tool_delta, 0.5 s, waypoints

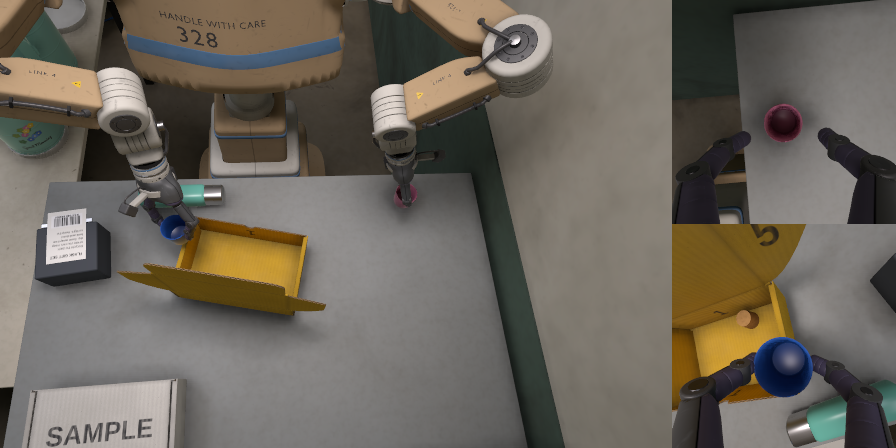R -241 827 287, 9 92 -38, -88 26 40, 45, tips 0 -30 146, 0 31 146. L 252 865 429, 33 95 1, 3 0 -100, 70, tips 0 44 146, 0 -43 147. Base. Camera 960, 9 93 35, 99 -10 0

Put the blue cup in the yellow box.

R448430541512493472485t500510497i500484496 L501500500500500500501t500500500i500500500 B500500500
